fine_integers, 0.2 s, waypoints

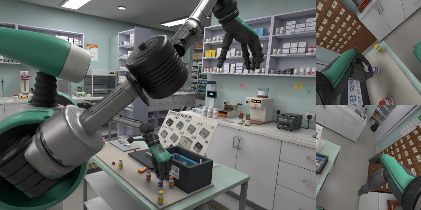R 568 -135 556, -1 0 -100, 100 0 -1, 96, tips 15 -12 123, 21 106 124, 4 106 125, -13 107 122, -28 104 102. L 455 135 76, 10 -2 -100, -26 96 -4, 6, tips 15 -30 124, 16 -59 125, 7 -44 72, -10 -40 64, -21 -40 57. Base. Camera 96 -665 523, 38 91 -15, 93 -38 4
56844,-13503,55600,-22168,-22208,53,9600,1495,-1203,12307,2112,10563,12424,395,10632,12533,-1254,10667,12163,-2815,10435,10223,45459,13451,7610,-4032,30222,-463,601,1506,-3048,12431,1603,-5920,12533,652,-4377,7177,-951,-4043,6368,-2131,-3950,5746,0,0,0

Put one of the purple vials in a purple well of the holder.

56828,-13508,55605,-22166,-22206,51,9600,1492,-1200,12307,2112,10562,12425,393,10631,12533,-1256,10666,12164,-2816,10434,10224,45518,13420,11279,-4092,30216,-455,0,1678,-4148,12160,1681,-4825,12228,651,-4378,6885,-951,-4043,6077,-2022,-3947,5585,0,7,-2
